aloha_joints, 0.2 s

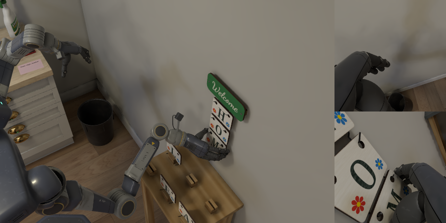R joints 20 47 -33 71 -40 -75 139, 704 -381 231, 91 -23 -35, -25 -97 0, 96, tips 15 -12 122, 21 110 122, 4 108 123, -12 108 121, -28 104 102. L joints 38 105 -43 98 78 -115 54, 454 158 425, 0 0 -100, -100 0 0, 96, tips 15 12 123, 21 -106 124, 4 -106 125, -13 -107 122, -28 -104 102. Torso joints 518. Base. Camera -23 -852 1428, 44 46 -77, 72 -70 0
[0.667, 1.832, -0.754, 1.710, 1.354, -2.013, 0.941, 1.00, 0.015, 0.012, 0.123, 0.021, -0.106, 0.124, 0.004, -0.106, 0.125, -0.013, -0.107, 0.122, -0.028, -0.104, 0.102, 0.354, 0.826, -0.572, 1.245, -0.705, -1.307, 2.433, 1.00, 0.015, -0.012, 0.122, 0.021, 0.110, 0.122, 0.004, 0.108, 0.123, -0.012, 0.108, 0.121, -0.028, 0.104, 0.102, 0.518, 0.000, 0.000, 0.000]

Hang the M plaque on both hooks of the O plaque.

[0.667, 1.832, -0.754, 1.710, 1.354, -2.013, 0.941, 1.00, 0.015, 0.012, 0.123, 0.021, -0.106, 0.124, 0.004, -0.106, 0.125, -0.013, -0.107, 0.122, -0.028, -0.104, 0.102, 0.356, 0.810, -0.584, 1.227, -0.750, -1.268, 2.503, 0.95, 0.012, -0.005, 0.123, 0.021, 0.100, 0.125, 0.004, 0.106, 0.124, -0.011, 0.100, 0.123, -0.028, 0.104, 0.102, 0.518, 0.000, 0.000, 0.000]
